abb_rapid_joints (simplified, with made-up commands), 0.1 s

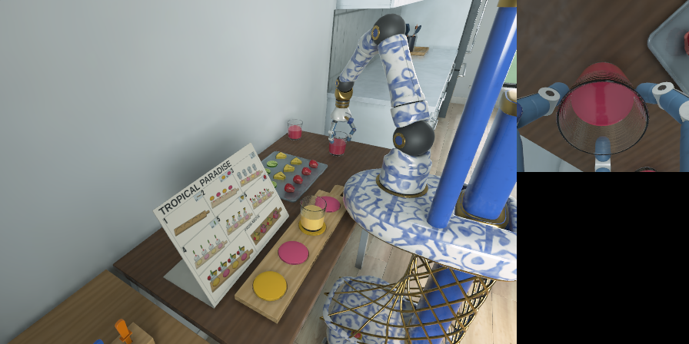R joints 39 29 -5 109 4 42 -61, 382 -298 113, 1 0 -100, 97 25 1, 75, tips 0 -46 147, 39 23 146, -39 22 147. Torso joints 592. Base. Camera 2 929 691, 48 -71 -52, -84 -54 -4
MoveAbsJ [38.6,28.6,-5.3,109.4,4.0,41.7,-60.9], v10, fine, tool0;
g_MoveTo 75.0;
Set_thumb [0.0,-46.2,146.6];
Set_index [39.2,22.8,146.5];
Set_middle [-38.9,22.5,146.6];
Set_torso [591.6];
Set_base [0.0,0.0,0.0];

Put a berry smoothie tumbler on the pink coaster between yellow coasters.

MoveAbsJ [34.9,23.8,-5.3,109.6,3.1,46.4,-56.6], v300, fine, tool0;
g_MoveTo 60.5;
Set_thumb [0.0,-29.6,143.6];
Set_index [19.0,11.0,141.7];
Set_middle [-19.0,10.9,141.0];
